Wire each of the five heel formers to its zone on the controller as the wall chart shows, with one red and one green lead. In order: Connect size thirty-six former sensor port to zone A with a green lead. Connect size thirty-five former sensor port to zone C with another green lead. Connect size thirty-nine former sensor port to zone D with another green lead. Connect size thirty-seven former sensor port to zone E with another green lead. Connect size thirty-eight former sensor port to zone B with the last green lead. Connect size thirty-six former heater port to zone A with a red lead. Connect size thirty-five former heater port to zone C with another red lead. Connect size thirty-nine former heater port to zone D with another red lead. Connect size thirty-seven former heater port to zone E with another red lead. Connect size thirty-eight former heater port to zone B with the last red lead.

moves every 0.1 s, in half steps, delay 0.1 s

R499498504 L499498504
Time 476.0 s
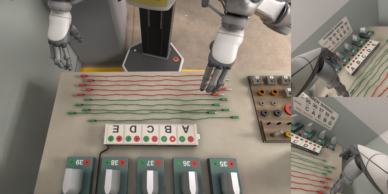C567 R426634352500600500471500404104t509490633i525612635m507613635r489613631e365614422 L541627324500600500529500596104t509510633i525388635m507387635r489387631e616626380

Li499500500m500502500
Li497500500m499521498r499511501
L499498502i494500500m498547484r499545493
Li493500500m500558458r500563468
Lm501541454r501553444
Li497500500m502517467r502524450
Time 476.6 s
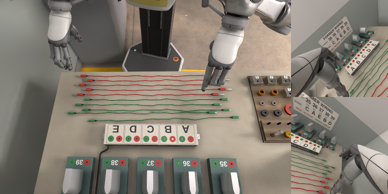C567 R426634352500600500471500404104t509490633i525612635m507613635r489613631e365613422 L541627324500600500529500596078t509510633i518388634m505445606r487444612e616626380

Lr501505473
Lm500501493r500500492
Lm500500495r500500497
Ri499500500m500498500
Ri497500500m499479498r500489501 Lm500500499
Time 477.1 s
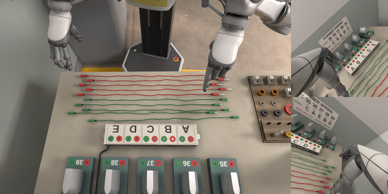C567 R426634352500600500471500404104t509490633i525612635m507613635r489613631e365613422 L541627324500600500529500596074t509510633i516388634m506453581r489457572e616626380

Ri494500500m498453484r499455493
Ri493500499m500442458r499437468
Rm501459454r500447443
Rm502483467r500476450
Rr501495477
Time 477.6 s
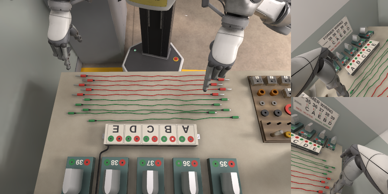C567 R426634352500600500471500404075t509490633i517612634m506549591r488544587e365613422 L541627324500600500529500596074t509510633i516388634m506453580r489457571e616626380

Rm500499493r502499493
Rm500500495r501500497
R499498502
R499492502m500500499e501496498 L499490504e497496497
R499482502e501486498 L499480504e497484497
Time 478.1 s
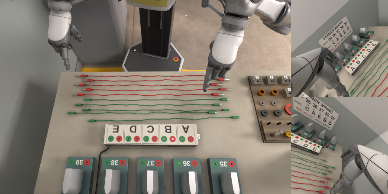C567 R426634352500600500471500404074t509490633i517612634m507547580r489543572e366613422 L541627324500600500529500596074t509510633i516388634m506453580r489457571e616626380

R499470504e501474498 L499470504e497474497
R499460504e501464498 L499460504e497464497
R499452504e501456498 L499450504e495456496
R499444504e502452499 L499444502e493452494
R499450504e502458499 L499450502e493458494
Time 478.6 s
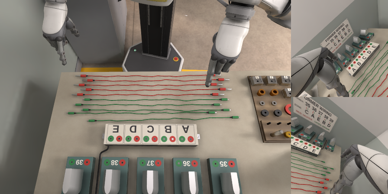C567 R426623352500600500471500404074t509490633i517612634m506547580r489543572e366602422 L541617324500600500529500596074t509510633i516388634m506453580r489457571e616614379

R499460502e501466498 L499460502e495466494
R499458502e501464498 L499458504e495464496
R499462502e501464498 L499460504e497464497
R499458504e501462498 L499456504e497462497
R499454504e501460498 L499454504e495460496
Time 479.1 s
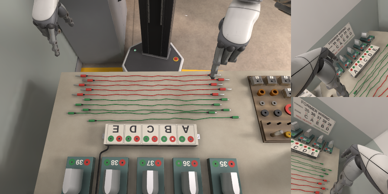C567 R426612352500600500471500404074t509490633i517612634m506547580r489543572e366591422 L541605324500600500529500596074t509510633i516388634m506453580r489457571e615604379

R499458504e501462498 L499458504e497462497
R499458504e501462498 L499456504e497460497
R499456502e501460498 L499456502e495460496
R499458502e501460498 L499458502e497462497
R499456504e501460498 L499454504e495460496
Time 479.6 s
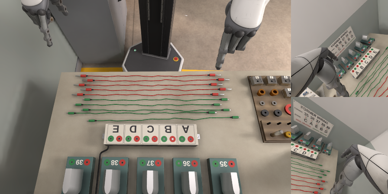C567 R426601352500600500471500404074t509490633i517612634m506547580r489543572e366582422 L541595324500600500529500596074t509510633i516388634m506453580r489457571e615594379

R499456504e501460498 L499454504e495460496
R499456504e501460498 L499456504e497460497
R499458504e501460498 L499458504e497460497
R499462504e501464498 L499462504e499462498
R499472502e501472498 L499472504e499470498
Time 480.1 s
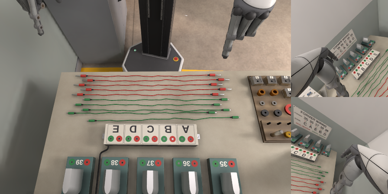C567 R426589352500600500471500404074t509490633i517612634m506547580r489543572e366568422 L541582324500600500529500596074t509510633i516388634m506453580r489457571e616580380

R499484502e501486498 L499484502e499484498
hold
hold
hold
hold
